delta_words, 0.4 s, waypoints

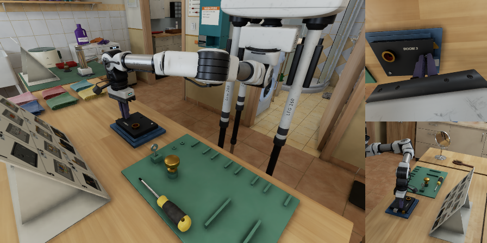R -243 377 670, 1 100 0, -80 1 60, 8. Base. Camera 435, 0 52 85, 100 1 0

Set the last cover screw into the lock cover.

R down 3 tipaway 0 close 8 B500500500
